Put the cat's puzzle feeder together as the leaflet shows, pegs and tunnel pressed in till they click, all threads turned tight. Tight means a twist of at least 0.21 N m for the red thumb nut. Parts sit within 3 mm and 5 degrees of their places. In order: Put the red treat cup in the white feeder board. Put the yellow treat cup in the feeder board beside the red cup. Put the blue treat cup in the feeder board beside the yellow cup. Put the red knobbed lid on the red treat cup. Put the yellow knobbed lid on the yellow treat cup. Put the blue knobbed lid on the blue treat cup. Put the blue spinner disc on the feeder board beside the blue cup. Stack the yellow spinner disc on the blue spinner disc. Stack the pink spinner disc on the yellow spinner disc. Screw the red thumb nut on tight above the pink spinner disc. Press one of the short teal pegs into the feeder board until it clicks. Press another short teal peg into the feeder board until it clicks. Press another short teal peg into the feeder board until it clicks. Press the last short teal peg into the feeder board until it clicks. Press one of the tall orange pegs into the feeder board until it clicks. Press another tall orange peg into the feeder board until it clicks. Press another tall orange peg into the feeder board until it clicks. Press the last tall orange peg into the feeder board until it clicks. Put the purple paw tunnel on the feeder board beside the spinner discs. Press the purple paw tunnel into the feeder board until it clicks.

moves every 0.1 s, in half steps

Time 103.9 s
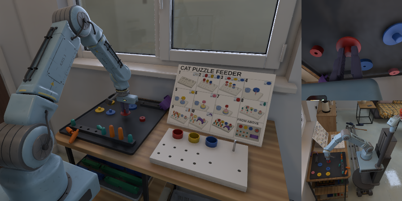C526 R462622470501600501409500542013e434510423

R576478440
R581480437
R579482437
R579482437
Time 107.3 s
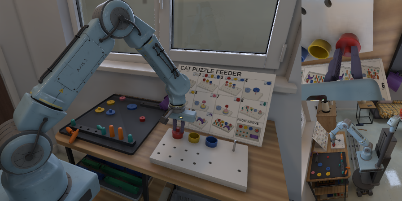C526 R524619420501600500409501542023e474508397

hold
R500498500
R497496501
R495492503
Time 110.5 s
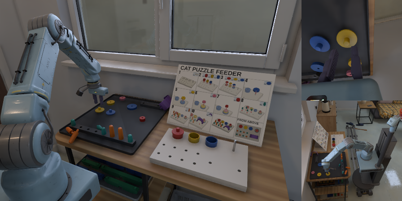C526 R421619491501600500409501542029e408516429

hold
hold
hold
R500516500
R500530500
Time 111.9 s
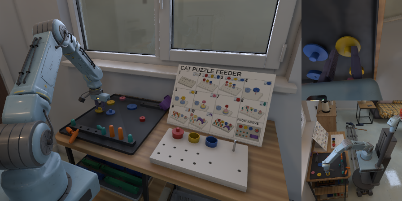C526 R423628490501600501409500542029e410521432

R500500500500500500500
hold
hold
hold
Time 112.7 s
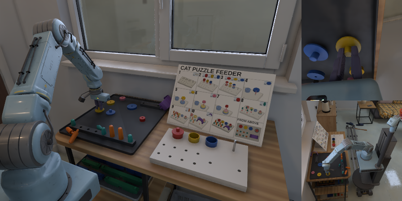C526 R423627490501600501409500542013e410520432

R521450486
R542446473
R563452459
R576462451
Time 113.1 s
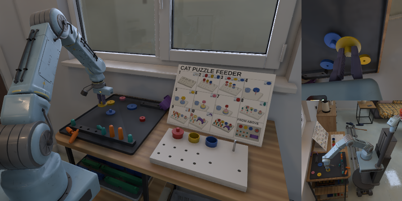C526 R431616485501600501409500542013e414511425

R585468445
R587472444
R585478445
R587480444
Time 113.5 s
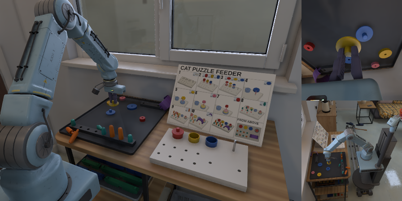C526 R450610472501600501409500542013e425503418

R588482442
R588486442e542482473
R590492442e541488475
R590494442
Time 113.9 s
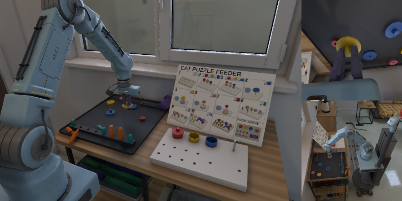C526 R467607461501600500409500542013e436499411

R590498442
R588498442
R588500442
R590500442
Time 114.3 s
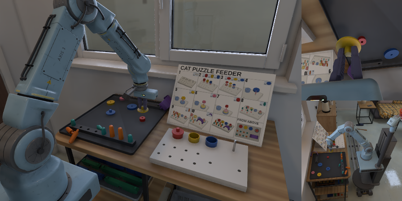C526 R487606448501600500409500542013e447498405

R587500444
R590500442
R590500442
R590502442
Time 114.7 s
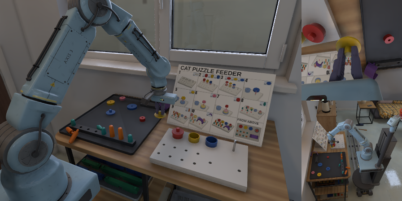C526 R507606435501600500409501542013e459500400

R588502442501500498500
R590500440
R587500444
R587504444
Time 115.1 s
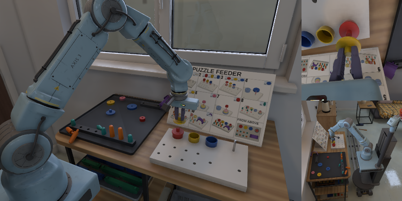C526 R529606421501600500409501542013e471504394

R569518455
R550532468
R526536483
R509534492
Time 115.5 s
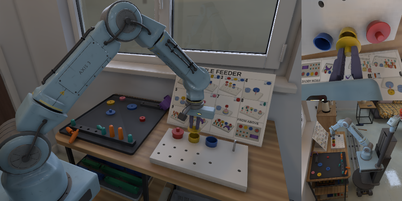C526 R540611413501600500409501542013e481510391

R500518500
R500506500
hold
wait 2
R500504500
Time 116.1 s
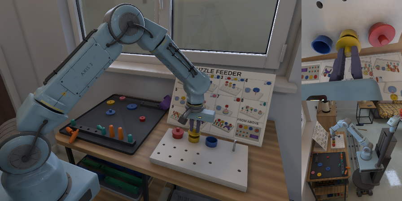C526 R541615413501600500409501542013e482511391

R500510500
R500512500
R500510500
R500510500
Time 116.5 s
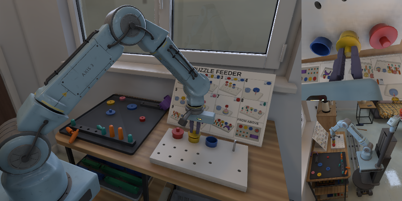C526 R541617413501600500409501542013e483512392

R500512500
R500510500
hold
hold
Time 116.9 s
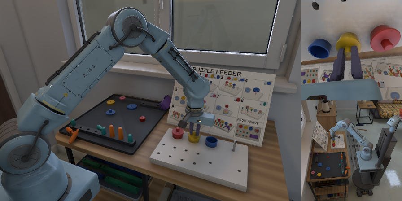C526 R541619413501600500409501542013e483513392

hold
R500500500500500500510
hold
hold
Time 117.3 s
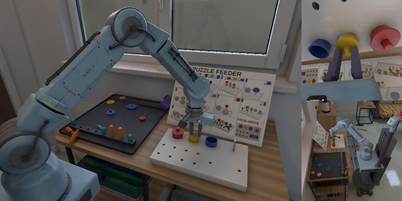C526 R541619413501600500409501542021e483513392

hold
hold
R497498501
R495494503
R495484503
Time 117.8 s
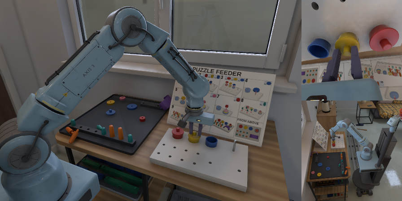C526 R540618413501600500409501542023e483513392

R495472503
R479470512
R457476528
R437486545
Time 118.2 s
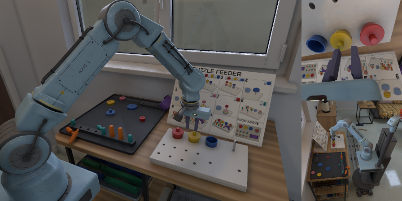C526 R535613417501600500409501542023e478508393

R422492553500500500506e447478534
R417496556
R414498559
R414500559
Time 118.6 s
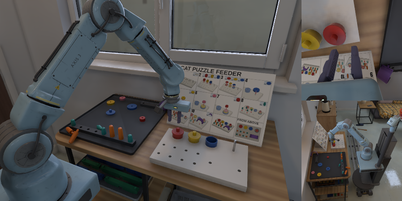C526 R517611429502600500409501542029e466504400

R414500561
R415500557
R414500559
R414502559
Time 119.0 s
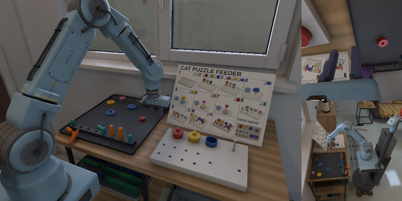C526 R498611442502600500409501542029e454502406

R414504561
R414504559497500501500
R414504559
R414504559
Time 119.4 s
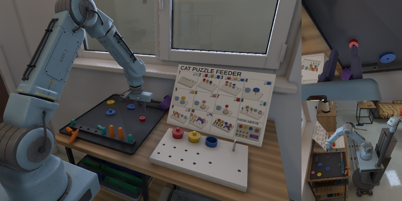C526 R479612455501600499409501542029e442502413

R412506558
R412508558
R414508561
R416508559
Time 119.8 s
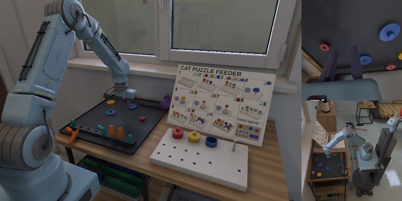C526 R462614467501600499409501542029e431505419

R417510558
R420510554e445524527
R425510550
R447518536
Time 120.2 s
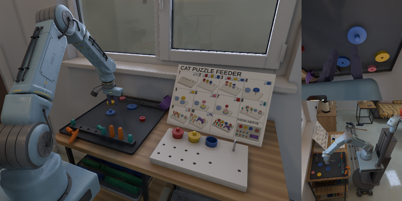C526 R444616479501600499409501542029e419510425

R476524517
R492516506
R497506501
hold
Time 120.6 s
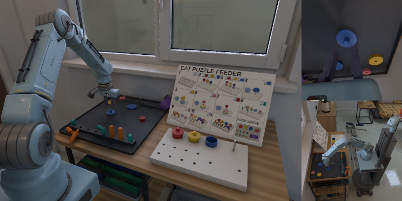C526 R438619483501600500409501542029e417513427

hold
hold
hold
R500516500
R500532500
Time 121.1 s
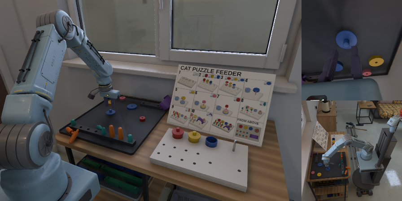C526 R438622483501600500409501542029e417514428

R500536500
R503532499502500501500
R505522497
R508510496
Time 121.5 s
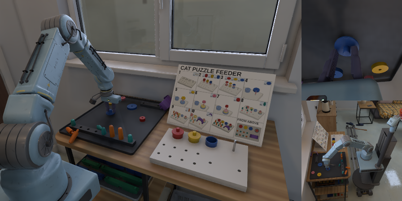C526 R439628483501600500409500542029e419517430

R506502495
hold
hold
R500500500500500500471
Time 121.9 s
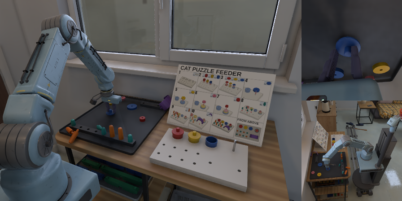C526 R440628482501600500409500542029e419517430

hold
hold
hold
R499502502
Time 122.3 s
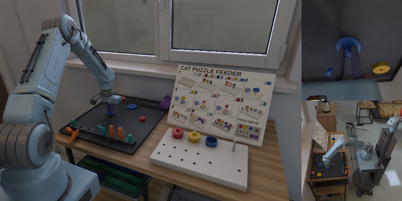C526 R440628482501600500409500542014e419517430

hold
hold
hold
R500486500
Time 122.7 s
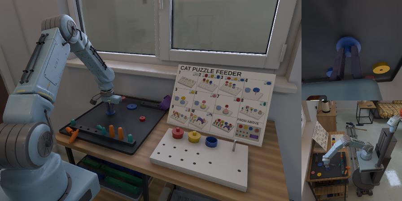C526 R440628482501600500409500542013e419517430

R505468497
R521450488
R539446475
R561452459
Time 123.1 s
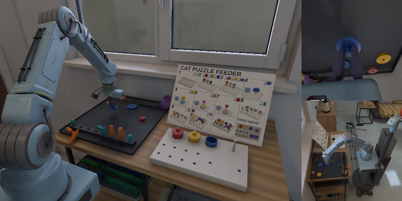C526 R446617478501600501409500542013e421511425

R577460449
R585468445
R585474445
R587478444
